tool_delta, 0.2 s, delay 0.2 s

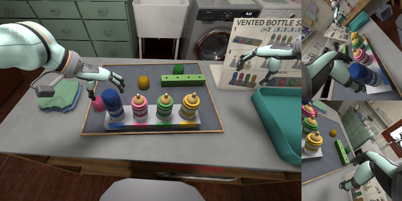R 305 277 299, 0 100 0, -52 0 85, 63, tips 12 2 104, 18 77 105, 3 77 105. L -136 310 253, 2 100 0, -93 2 -38, 75, tips 12 5 104, 18 -82 105, 4 -84 105. Base. Head 3 45. Camera 492, -1 81 59, 100 1 0

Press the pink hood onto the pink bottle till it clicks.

R500500500500500500499t499500500i500500500m500501500 L448532475499499482498t501499501i500500500m500502500 B500500500
